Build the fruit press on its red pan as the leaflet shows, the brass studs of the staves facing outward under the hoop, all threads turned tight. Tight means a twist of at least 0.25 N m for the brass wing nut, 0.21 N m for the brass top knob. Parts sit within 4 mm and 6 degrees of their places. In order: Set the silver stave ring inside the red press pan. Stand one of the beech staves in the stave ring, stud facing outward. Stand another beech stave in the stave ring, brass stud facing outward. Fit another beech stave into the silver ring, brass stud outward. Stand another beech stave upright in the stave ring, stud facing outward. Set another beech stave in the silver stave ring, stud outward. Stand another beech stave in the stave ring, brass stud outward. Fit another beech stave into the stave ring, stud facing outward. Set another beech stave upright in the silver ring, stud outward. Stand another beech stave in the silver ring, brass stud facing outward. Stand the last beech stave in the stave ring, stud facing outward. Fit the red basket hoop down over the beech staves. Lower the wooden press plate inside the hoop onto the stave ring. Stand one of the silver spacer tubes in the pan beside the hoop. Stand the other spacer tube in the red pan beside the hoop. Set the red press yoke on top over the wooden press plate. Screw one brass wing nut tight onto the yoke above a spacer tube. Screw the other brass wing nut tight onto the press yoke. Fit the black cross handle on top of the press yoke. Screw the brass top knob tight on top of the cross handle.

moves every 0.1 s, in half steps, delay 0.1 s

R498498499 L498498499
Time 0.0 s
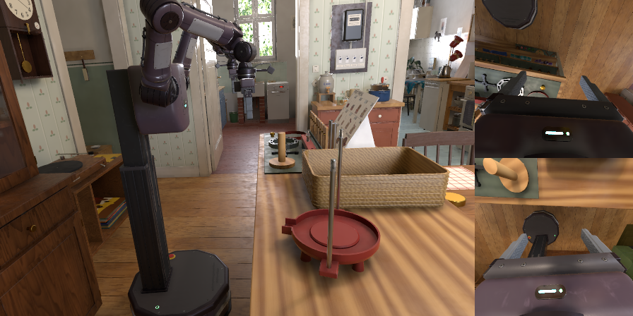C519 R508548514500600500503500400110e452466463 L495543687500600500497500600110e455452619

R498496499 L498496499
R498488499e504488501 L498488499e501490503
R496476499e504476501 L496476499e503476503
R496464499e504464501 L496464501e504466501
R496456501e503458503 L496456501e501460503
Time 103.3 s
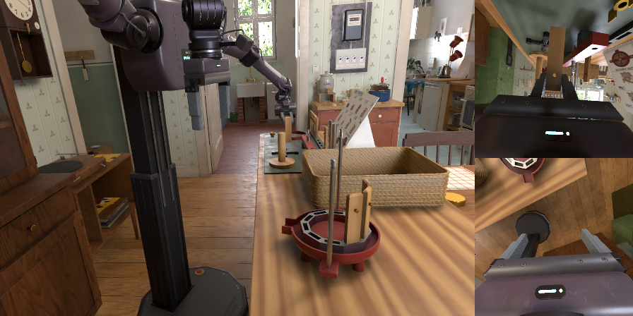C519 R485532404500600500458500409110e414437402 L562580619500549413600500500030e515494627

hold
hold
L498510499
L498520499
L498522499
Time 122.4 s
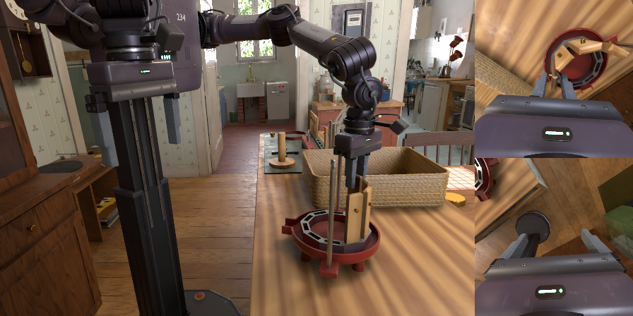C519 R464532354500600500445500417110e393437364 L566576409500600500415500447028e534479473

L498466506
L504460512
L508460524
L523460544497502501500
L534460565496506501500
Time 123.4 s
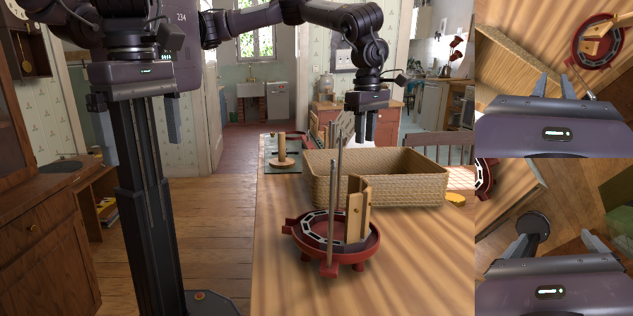C519 R464532355500600500445500417110e393437364 L582555437500600494412497453028e547463501

L548470610496510501500
L545480613494510500500
L540490616491510501500
L532502620489512500500
L526512619490514499500
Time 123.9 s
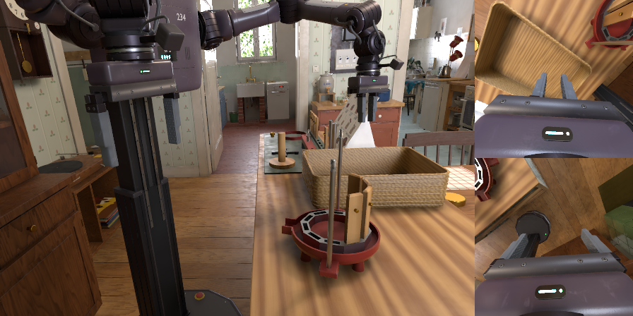C519 R464532355500600500445500417110e393437364 L595550467499599487408494462028e548459528

L519520619488516498500
L515522618488516498500e477536583
L514518617488518498500e474538574
L517510619486518497500e472524560
L520498617487518495500e474514548
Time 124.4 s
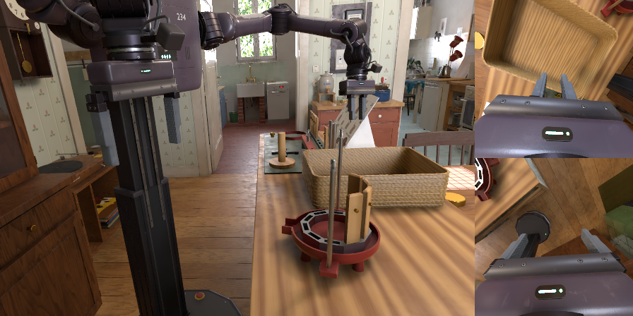C519 R464532355500600500445500417110e393437363 L601555500498597476403492478028e542466553

L522490618487518495500e480502531
L517492619487516495500e486506522
L511496619489516496500e493506514
L498510618491514497500
L493520616491512495500
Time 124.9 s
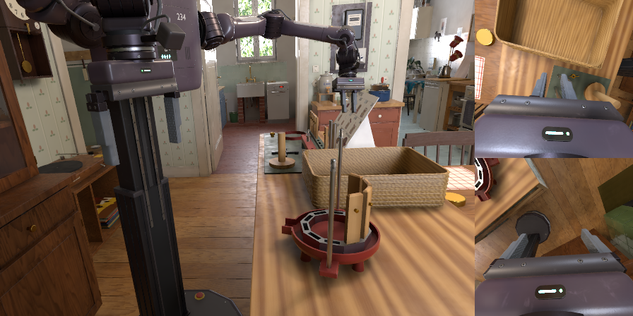C519 R464532355500600500445500417110e393437363 L606555534497593464400494495028e536468564

L483534615491510495500
L474544610493510495500
L468552603493510495500
L468554597493510495500
L469550580495508496500
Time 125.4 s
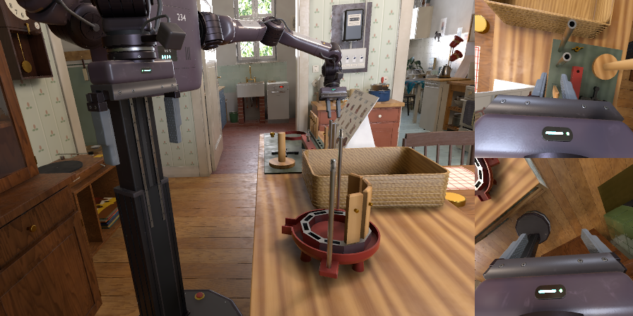C519 R464532355500600500445500417110e393437364 L601568567496590456400499506028e535476565

L475544559497504497500
L483544536498502499500
L490544516
L495542502
L498534499
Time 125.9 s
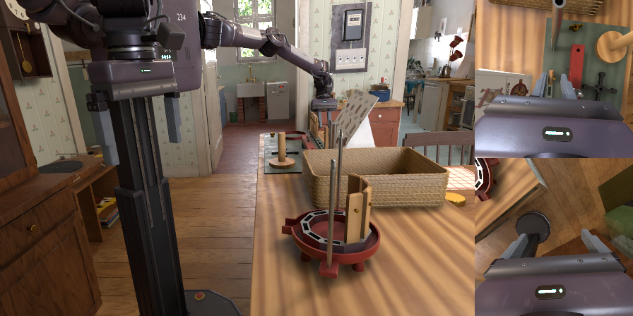C519 R464532355500600500445500417110e393437363 L597580577495589455400499509028e535484564

L497518497
L496504499
hold
hold
hold
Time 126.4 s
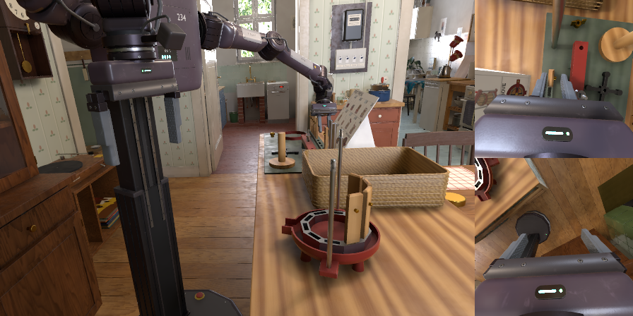C519 R464532355500600500445500417110e393437364 L597584577496589455400500509028e535488564

hold
L497496497
L496496494
L496496494
hold
hold
